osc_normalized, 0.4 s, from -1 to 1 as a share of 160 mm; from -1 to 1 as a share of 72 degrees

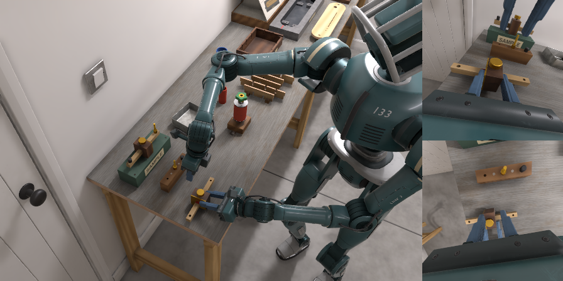R 545 -243 130, 8 -11 -99, -85 -53 -1, 34. L 533 -180 42, 45 -83 -34, -88 -48 0, 35. Base. Camera 932 402 1149, -38 -54 -75, -82 58 1

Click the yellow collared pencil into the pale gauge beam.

[0.019, -0.361, -0.006, -0.074, -0.075, 0.325, 0.39, 0.000, 0.000, 0.000, 0.000, 0.000, 0.000, 1.00, 0.000, 0.000, 0.000]
